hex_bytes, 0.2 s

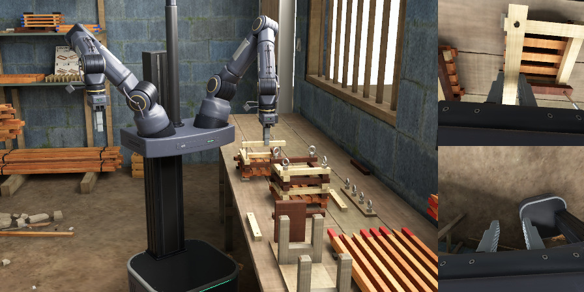R -437 388 1673, 0 100 0, -43 0 90, 38. L 190 506 1901, 0 100 0, -8 0 100, 21. Base. Camera 670, 0 27 96, 100 1 0

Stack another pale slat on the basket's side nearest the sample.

800800800800800800A817FD8058BC800800800FFF800800800
